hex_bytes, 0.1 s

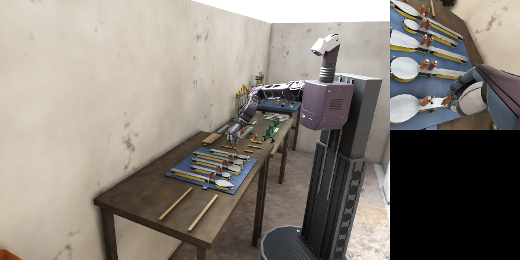R 227 554 1395, 0 100 0, -92 0 -38, 4, tips 12 31 104, 20 48 106, 5 48 105, -9 35 47, -18 35 42. Base. Camera 1462, 0 32 95, 100 -1 0

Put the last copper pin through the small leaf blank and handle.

817801831800800800FFF800800800800800800800800800800800800800800800800800800
